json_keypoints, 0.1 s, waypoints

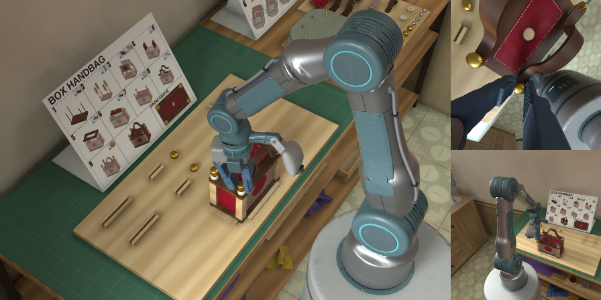R 365 71 164, -14 -9 -99, -85 -50 16, 20. Camera -260 774 1404, 45 -46 -76, -71 -70 0
{"arm": {"points": [381.7, 81.8, 282.4, 382.6, 80.9, 160.7, 348.4, 60.5, 167.3]}}

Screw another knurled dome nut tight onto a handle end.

{"arm": {"points": [383.5, 74.4, 282.5, 374.6, 75.9, 162.4, 355.3, 80.2, 165.5]}}
